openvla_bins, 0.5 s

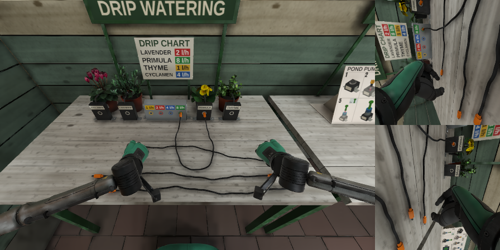R 322 130 535, 66 34 67, -42 -58 70, 11, tips 15 28 124, 15 65 126, 6 44 74, -10 40 66, -21 39 59. L -215 131 531, -66 32 67, -41 59 -69, 11, tips 15 -28 125, 15 -66 125, 6 -43 74, -10 -40 66, -21 -39 59. Base. Head 0 40. Camera 539, 0 -72 -69

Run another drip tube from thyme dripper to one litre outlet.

176 178 104 137 173 173 30 128 128 128 128 128 128 128 128 128 128 128 128 128 128 128 90 180 102 137 83 82 29 128 128 128 128 128 128 128 128 128 128 128 128 128 128 128 128 128 128 128 128
